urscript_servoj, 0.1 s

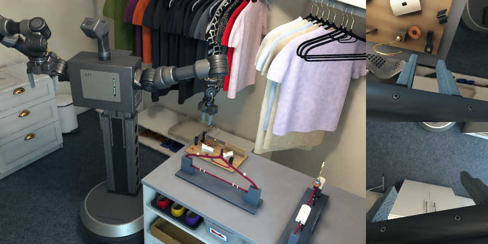R joints 143 32 -89 127 -83 53 -171, 336 -191 461, 0 0 -100, 0 100 0, 110. L joints 151 63 61 132 54 0 -138, -55 568 151, 0 0 -100, -44 -90 0, 34. Torso joints 751. Base. Camera 1605 664 1111, -85 -12 -51, -17 98 4
servoj([2.4992, 0.5622, -1.5541, 2.2249, -1.4565, 0.9307, -2.9832]) # right
rq_move(0) # right
servoj([2.6271, 1.0923, 1.0634, 2.3079, 0.9347, 0.0016, -2.4075]) # left
rq_move(176) # left
set_torso([0.751])
set_base([0.000, 0.000, 0.0000])

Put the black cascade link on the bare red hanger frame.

servoj([2.4996, 0.5610, -1.5535, 2.2248, -1.4562, 0.9312, -2.9820]) # right
servoj([2.6305, 1.1327, 1.1090, 2.2992, 0.9101, -0.0506, -2.3932]) # left
set_base([0.000, 0.000, 0.0004])
